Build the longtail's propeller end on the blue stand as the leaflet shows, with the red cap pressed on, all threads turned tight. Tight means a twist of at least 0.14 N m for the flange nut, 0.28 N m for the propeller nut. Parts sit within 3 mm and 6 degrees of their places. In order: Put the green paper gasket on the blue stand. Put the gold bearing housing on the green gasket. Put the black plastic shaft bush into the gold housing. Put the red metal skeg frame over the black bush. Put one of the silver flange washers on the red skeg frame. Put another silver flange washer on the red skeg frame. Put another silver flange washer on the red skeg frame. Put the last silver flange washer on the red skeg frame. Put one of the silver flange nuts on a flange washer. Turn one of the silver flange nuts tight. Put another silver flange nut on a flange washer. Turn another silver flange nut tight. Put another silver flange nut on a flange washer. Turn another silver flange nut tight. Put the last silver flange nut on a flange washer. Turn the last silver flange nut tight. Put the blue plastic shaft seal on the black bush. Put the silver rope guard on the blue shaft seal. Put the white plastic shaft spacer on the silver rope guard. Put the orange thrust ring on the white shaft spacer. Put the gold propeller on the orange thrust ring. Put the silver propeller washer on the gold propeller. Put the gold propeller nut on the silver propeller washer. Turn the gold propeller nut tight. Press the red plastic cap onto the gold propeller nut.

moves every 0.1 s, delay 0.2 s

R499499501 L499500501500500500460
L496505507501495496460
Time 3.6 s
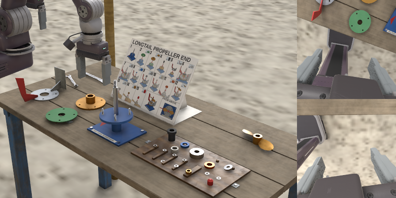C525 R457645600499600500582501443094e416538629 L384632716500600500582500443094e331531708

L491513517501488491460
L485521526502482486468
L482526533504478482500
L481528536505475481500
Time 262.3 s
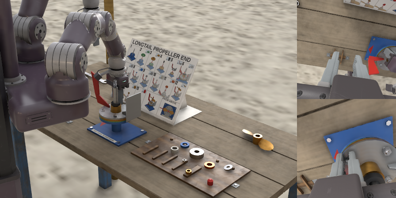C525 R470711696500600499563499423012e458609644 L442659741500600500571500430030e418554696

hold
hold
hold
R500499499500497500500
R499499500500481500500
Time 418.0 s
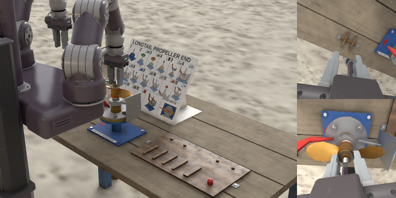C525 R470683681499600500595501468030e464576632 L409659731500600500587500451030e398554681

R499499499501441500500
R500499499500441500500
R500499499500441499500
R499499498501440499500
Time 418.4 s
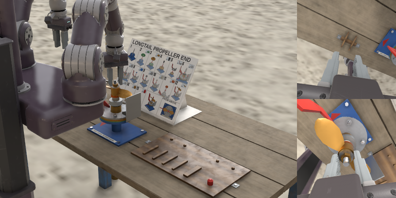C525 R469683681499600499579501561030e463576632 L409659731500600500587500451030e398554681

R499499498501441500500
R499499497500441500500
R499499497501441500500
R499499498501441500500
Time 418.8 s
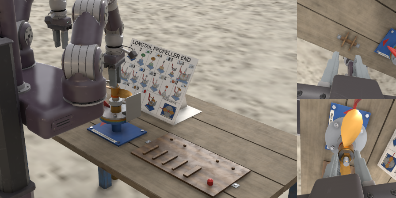C525 R469683681499600499515501599030e463576632 L409659731500600500587500451030e398554681

R500499498501441499500
R500499498501441499500
R500499498501454500500
R500499498500477500500
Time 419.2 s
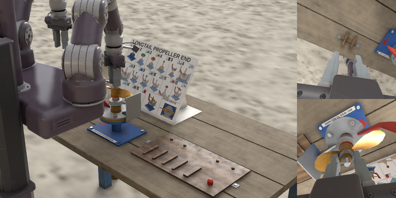C525 R469683681500600500427500569030e463576632 L409659731500600500587500451030e398554681

R501499498500494500470
hold
hold
hold
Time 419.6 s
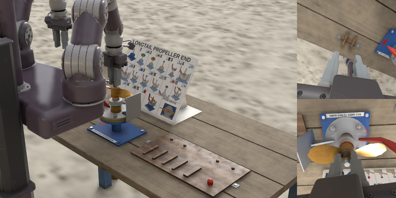C525 R469683681500600500420500560018e463576632 L409659731500600500587500451030e398554681

R500499499500512500500
R500499499500534500500
R500499499500550500500
R501499500500555500500
R501499500500556500500
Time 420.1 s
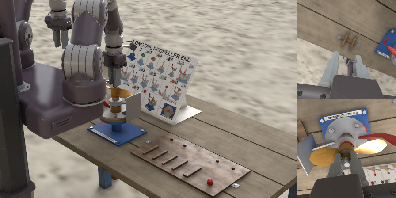C525 R469683681500600500443500582018e463576632 L409659731500600500587500451030e398554681

R501499500500557501500
R502499500499557501500
R502499499499556500500
R502499499500556500500
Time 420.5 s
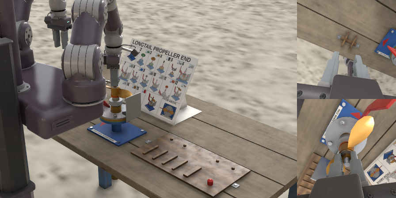C525 R469683681499600500522500597018e463576632 L409659731500600500587500451030e398554681

R502499499500556500500
R502499499499557500500
R503499498499557500500
R503499498499556500500
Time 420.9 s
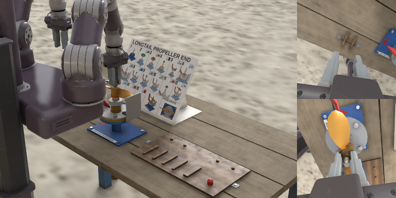C525 R469683681499600500587501550018e463576632 L409659731500600500587500451030e398554681

R503499498500556500500
R502499497500557500500
R502499497500557500500
R502499497499557500500
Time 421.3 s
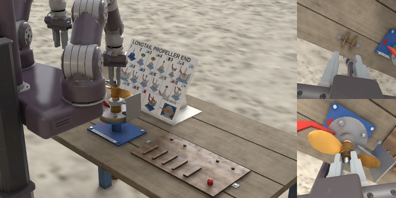C525 R469683681500600500595500470018e463576632 L409659731500600500587500451030e398554681

R502499496499557501500
R501499496500554500500
R501499496500548500500
R501499496499545500500
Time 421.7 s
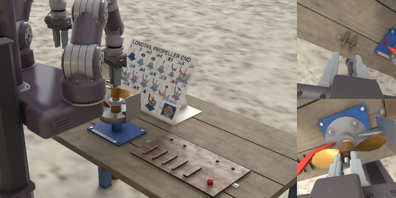C525 R469683681499600500534500406018e463576631 L409659731500600500587500451030e398554681

R501499496499545501500
R500499496499535500500
R499499497500518500500
R499499497
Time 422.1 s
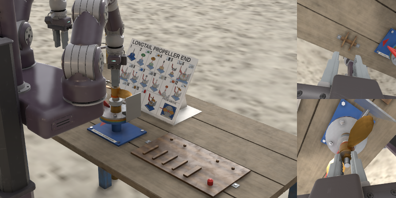C525 R470683681499600500476500403021e463576631 L409659731500600500587500451030e398554681

hold
hold
R500499497500501500512
hold
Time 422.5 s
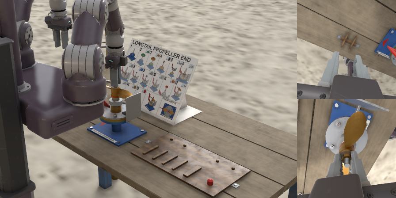C525 R470683681500600500472500404021e463576631 L409659731500600500587500451030e398554681

R500499498500500500500
hold
hold
hold
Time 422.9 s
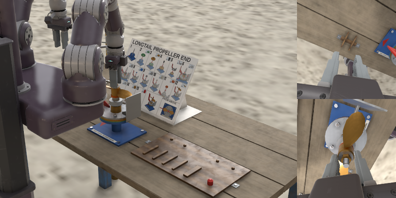C525 R470683680499600500471500404033e463576631 L409659731500600500587500451030e398554681

hold
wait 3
R499500499
hold
hold
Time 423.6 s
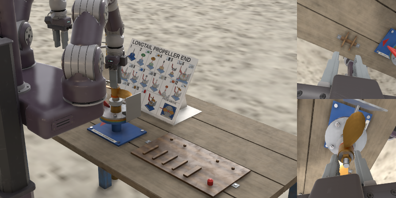C525 R470683681499600500471500404033e463576631 L409659731500600500587500451030e398554681

hold
R501487498
R504474494
R515470481500501500500
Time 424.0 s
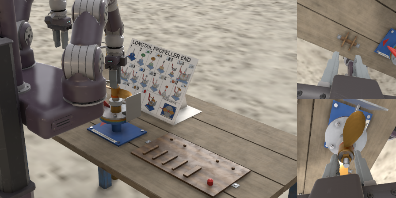C525 R470681681499600500471500404033e463575631 L409659731500600500587500451030e398554681

R528475466500502500500
R537490457500503500500
R540505454499503500500
R540516454499503500500
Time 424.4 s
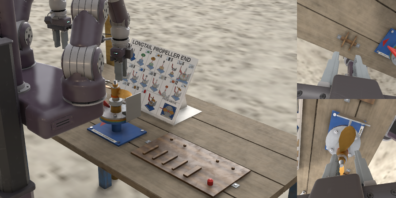C525 R482673667499600501468501405033e468564621 L409659731500600500587500451030e398554681

R539521455499503499500
R539523454499503499500
R539523454500503499500
R538524454500503499500
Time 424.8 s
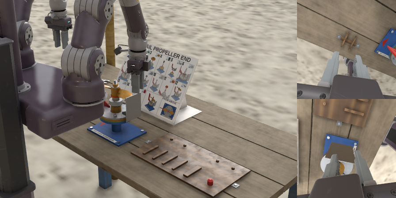C525 R496680651499600500465500406033e479564616 L409659731500600500587500451030e398554682

R538526454499503499500
R538526455499503499500
R538526456500503499500e538517487 Le500501501
R538527456500503499500
